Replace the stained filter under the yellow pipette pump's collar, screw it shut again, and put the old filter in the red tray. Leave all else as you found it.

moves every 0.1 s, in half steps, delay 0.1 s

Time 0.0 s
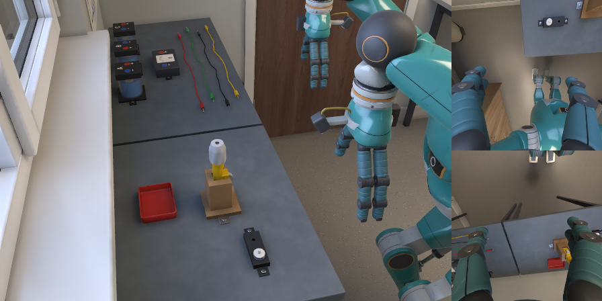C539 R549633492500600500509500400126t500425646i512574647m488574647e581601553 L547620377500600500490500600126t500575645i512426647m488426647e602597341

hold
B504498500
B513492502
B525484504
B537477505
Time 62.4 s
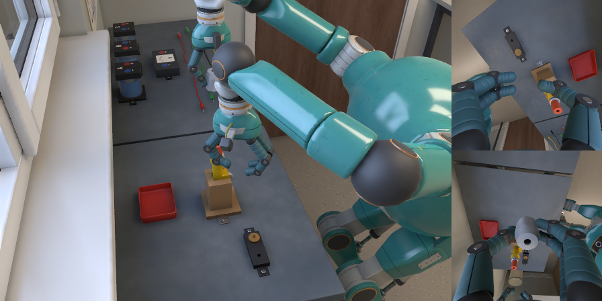C539 R488634481500600500593500536028t500476645i512522646m488522647e515605543 L503647410504600500403504525031t500525630i512477631m488476631e554605360

R506502392500484502500e497494400 L534564424498426500500
R506502394500484502500e505496400 L530574432500426500500
R505504400498486500500e509500402 L527574441500426500500
R505506410498486500500e513504411 L523566449500426500500e542540464
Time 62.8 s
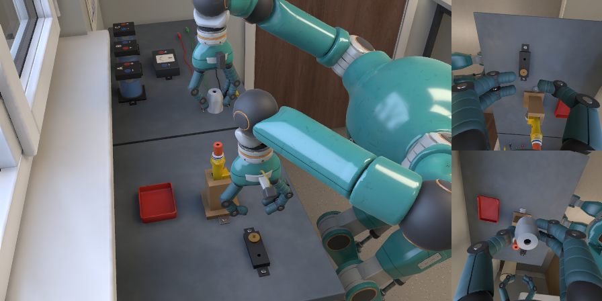C539 R489635458500600501588500547028t500476645i512522646m488522647e515604521 L511660393503600501405503470031t500525630i512477631m488476631e567612347

R504510426500486500500e514506425 L518558459498428500500e535534474
R503514442500486502500 L514548469498434500500
R502520462500488502500 L509540482500448500500
R501522482 L504530492500466500500
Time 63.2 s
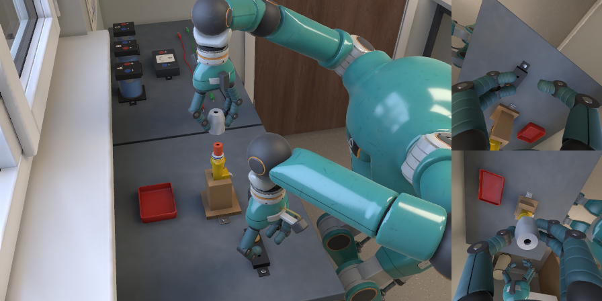C539 R490637441500600501583500556028t500476645i512522646m488522647e518605504 L515673384502600502433503426031t500525630i512477631m488476631e575619341

R500516494498498500500 L500518498500480500500
R500508500498498500500
L500502500
hold
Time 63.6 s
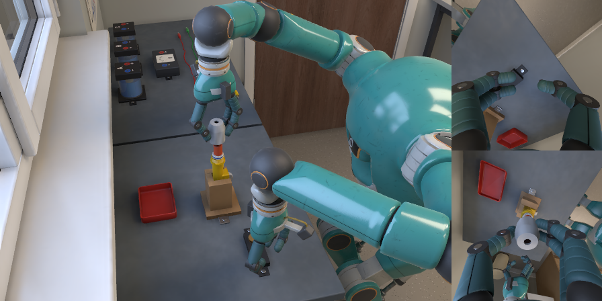C539 R490640439500600500581500559028t500476645i512522646m488522647e517607503 L515677383502600502447503415031t500525630i512477631m488476631e576620340

hold
R500508500498500498500
R500516500498500496500
R500524500498500496500
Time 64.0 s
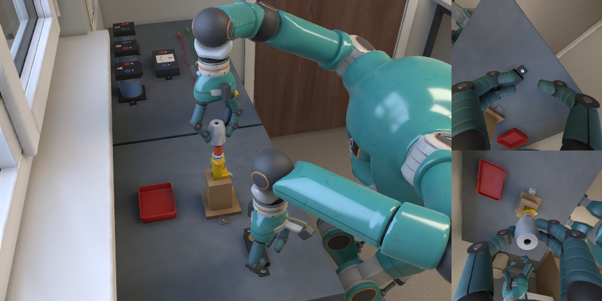C539 R490641439501600499581500559028t500476645i512522646m488522647e516608504 L515677383501600502447503415031t500525630i512477631m488476631e576620340

R500528498
R500530500
R500530500
R500526500
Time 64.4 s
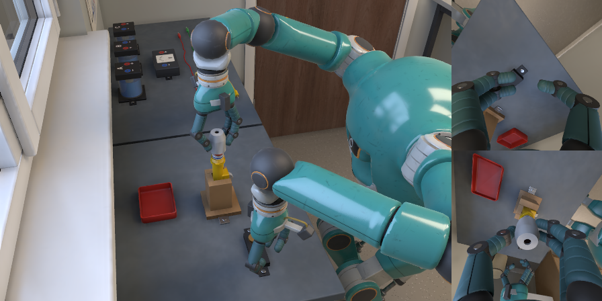C539 R490648439502600499581499559028t500476645i512522646m488522647e514611505 L515677383501600502447503416031t500525630i512477631m488476631e576620340

R500522500
R500516500t500515495m500487496
R500512500
R500510500e500498504
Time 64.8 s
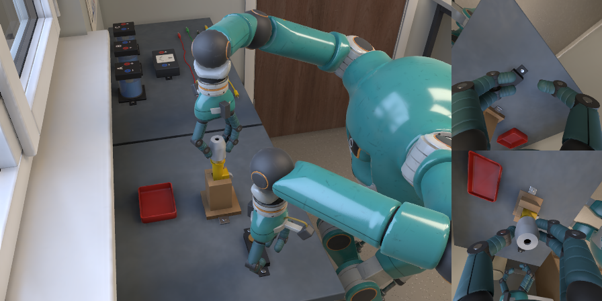C539 R490652439502600499581499559028t500476645i512522646m488522647e513614507 L515677383501600502447503416031t500525630i512477631m488476631e576620340

R500508500
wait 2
Rt500518494i500488496m500486496
Rt500520493i500486495m500484495
R500502500500504500500t500522492i500485495m500482494
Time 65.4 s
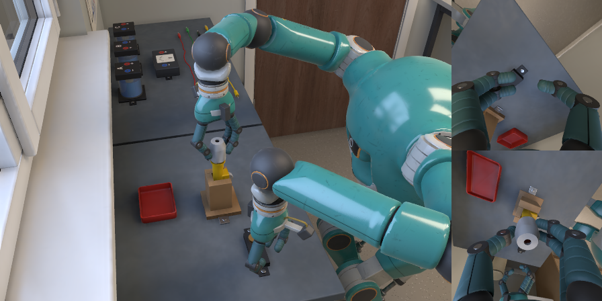C539 R490653439502600499581499559028t500477645i512522646m488522647e513613507 L515677383501600502447503416031t500525630i512477631m488476631e576620340

R500502500500522500500
R500502500500546500500t500521492
R500502500500576500500e504490506
R500502500500598500500
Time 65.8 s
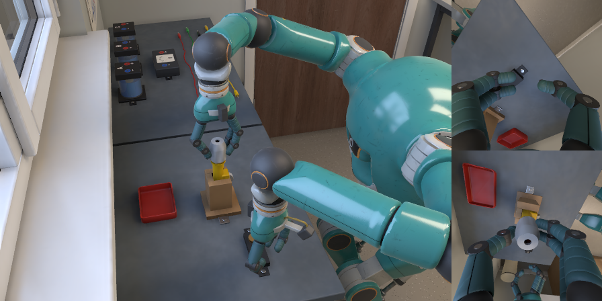C539 R490653439502600498589499545028t500477645i512521646m488522647e513613507 L515677383501600502447503416031t500525630i512477631m488476631e576620340

R500502500500606500500
R500502500498608500500e506482506
R500502500498608500500
R500502500500610500500
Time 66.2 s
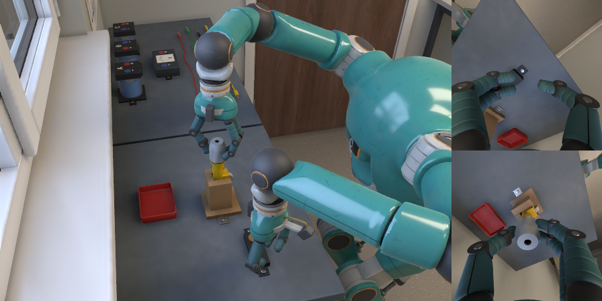C539 R490653439500600497593499463028t500477645i512521646m488522647e514610509 L515677383501600502447503416031t500525630i512477631m488476631e576620340

R500502498500610500500t500515495i500489497m500487496e510482499
R502502498500608500500t500517494i500488496m500486495
R502502498498608500500t500519493i500486495m500484495e512478497
R500502500498610500500t500517494i500488496m500486495
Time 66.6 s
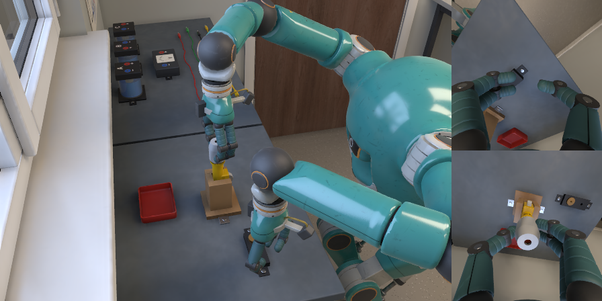C539 R490653439498600498537499407028t500477645i512522646m488522647e515606509 L515677383501600502447503415031t500525630i512477631m488476631e576620340

R500502498500610500500t500519493i500486495m500484495
R500502498500610500500t500521492i500485495m500482494e513486491
R500502498498608500500
R500500498498608500500
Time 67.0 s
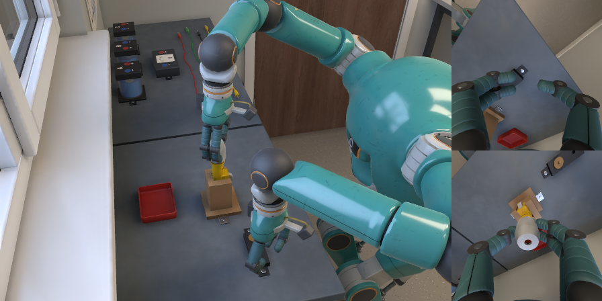C539 R491653439497600501458499409028t500477645i512521646m488522647e518603507 L515677383502600502447503416031t500525630i512477631m488476631e576620340

R498502498498608500500
R498502498500610500500t500519493i500487495m500484495
R498500500500610500500t500516495i500489497m500486496e498504494
R498502500500608502500t500518494i500487496m500485495
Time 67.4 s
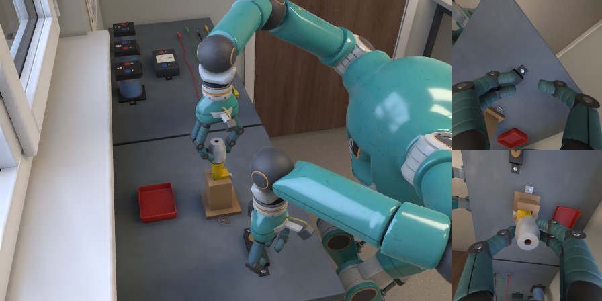C539 R491653439499600502406500467028t500477645i512522646m488522647e520601505 L515677383501600502447503416031t500525630i512477631m488476631e576620340

R498502500498608502500t500517494i500488496m500486495
R498502498498610500500t500516494e500502496
R498502500500610500500t500518494i500487496m500484495
R498502500500608500500t500520492i500485495m500483494e498504498
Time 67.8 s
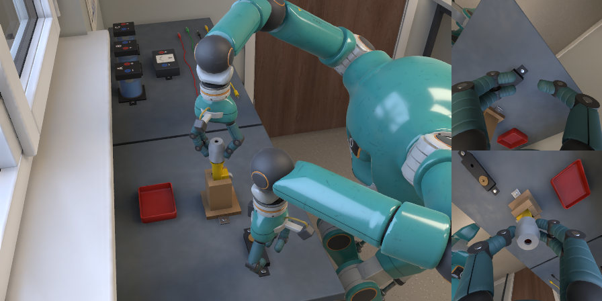C539 R490653438501600502411500545028t500477645i512522646m488522647e520602505 L515677383502600502447503416031t500525630i512477631m488476631e576620340

R500500500500608500500t500521492m500482494
R500500500500604500500
R500500500500588502500t500519493i500486495m500484495
R498500500500568502500t500515495i500489496m500487496
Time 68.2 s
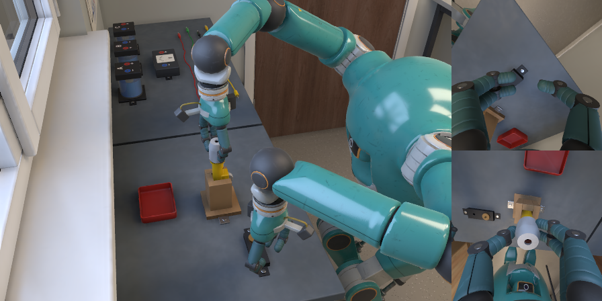C539 R490653438502600502468499595028t500477645i512522646m488522647e520601504 L515677383501600502447503416031t500525630i512477631m488476631e576620340

R500500500500538500500
hold
hold
Rt500511497i500492498m500490498
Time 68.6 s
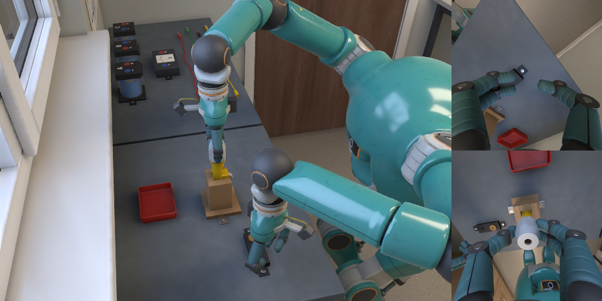C539 R490653439502600501491499600028t500477645i512522646m488522647e521601504 L515677383501600502447503416031t500525630i512477631m488476631e576620340

R500500500500498500500t500504499i500497499m500497499
R500500500500496500500t500499500i500501500m500501500
R498502500500492500500t500498500i500502500m500502500
R498502500500476500500t500497500i500503500m500503500
R500500500500454500500t500496500i500504500m500504500
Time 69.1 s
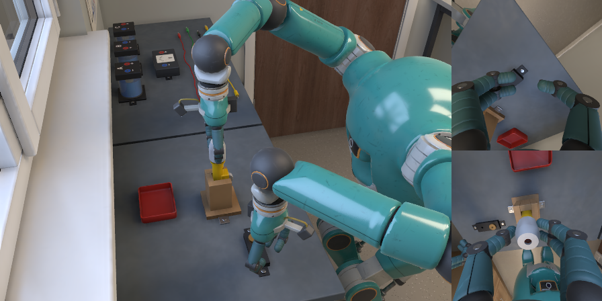C539 R490653438502600501488499599031t500475646i512523646m488524647e520601504 L515677383501600502447503416031t500525630i512477631m488476631e576620340

R502500500500426500500t500496500i500504500m500505500e496506502
R502500500500404500500t500497500m500503500
R502500498500394500500
R500500500500392500500e492510504
